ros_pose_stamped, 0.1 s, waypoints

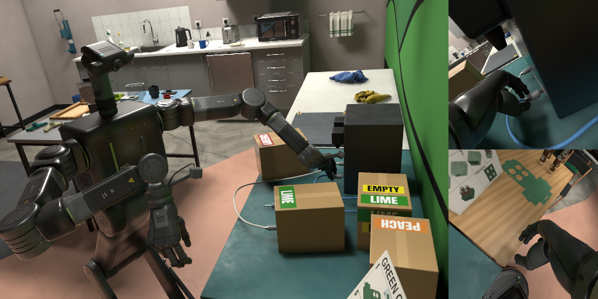R 486 -176 255, -2 34 -94, 56 -78 -30, 32, tips 15 23 124, 24 71 125, 7 70 125, -10 40 66, -21 39 59. L 461 635 56, 13 30 -94, 34 -91 -25, 12, tips 15 -32 125, 24 -60 125, 7 -59 126, -10 -40 66, -21 -39 60. Base. Camera 1105 -634 857, -63 65 -42, 75 64 -13
right_pose: {position: {x: 0.4858, y: -0.1755, z: 0.2550}, orientation: {x: -0.942, y: -0.287, z: -0.042, w: 0.170}}
right_gripper: {position: 0.0322}
right_thumb: {thumb_x: 0.0152, thumb_y: 0.0233, thumb_z: 0.1240}
right_index: {index_x: 0.0235, index_y: 0.0707, index_z: 0.1255}
right_middle: {middle_x: 0.0065, middle_y: 0.0702, middle_z: 0.1254}
right_ring: {ring_x: -0.0102, ring_y: 0.0405, ring_z: 0.0661}
right_little: {little_x: -0.0214, little_y: 0.0390, little_z: 0.0594}
left_pose: {position: {x: 0.4610, y: 0.6350, z: 0.0556}, orientation: {x: -0.973, y: -0.161, z: -0.088, w: 0.142}}
left_gripper: {position: 0.0122}
left_thumb: {thumb_x: 0.0150, thumb_y: -0.0321, thumb_z: 0.1246}
left_index: {index_x: 0.0241, index_y: -0.0598, index_z: 0.1254}
left_middle: {middle_x: 0.0065, middle_y: -0.0587, middle_z: 0.1257}
left_ring: {ring_x: -0.0101, ring_y: -0.0403, ring_z: 0.0662}
left_little: {little_x: -0.0215, little_y: -0.0389, little_z: 0.0597}
base: {forward: 0.0000, left: 0.0000, turn_left: 0.000}

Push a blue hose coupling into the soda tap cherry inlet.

right_pose: {position: {x: 0.4862, y: -0.1756, z: 0.2548}, orientation: {x: -0.942, y: -0.285, z: -0.044, w: 0.172}}
right_gripper: {position: 0.0321}
right_thumb: {thumb_x: 0.0152, thumb_y: 0.0235, thumb_z: 0.1240}
right_index: {index_x: 0.0235, index_y: 0.0707, index_z: 0.1257}
right_middle: {middle_x: 0.0066, middle_y: 0.0702, middle_z: 0.1254}
right_ring: {ring_x: -0.0100, ring_y: 0.0407, ring_z: 0.0662}
right_little: {little_x: -0.0211, little_y: 0.0389, little_z: 0.0595}
left_pose: {position: {x: 0.4606, y: 0.6345, z: 0.0560}, orientation: {x: -0.972, y: -0.167, z: -0.084, w: 0.143}}
left_gripper: {position: 0.0083}
left_thumb: {thumb_x: 0.0151, thumb_y: -0.0307, thumb_z: 0.1244}
left_index: {index_x: 0.0232, index_y: -0.0589, index_z: 0.1256}
left_middle: {middle_x: 0.0065, middle_y: -0.0527, middle_z: 0.1257}
left_ring: {ring_x: -0.0101, ring_y: -0.0403, ring_z: 0.0663}
left_little: {little_x: -0.0208, little_y: -0.0396, little_z: 0.0579}
base: {forward: -0.0001, left: 0.0000, turn_left: 0.000}
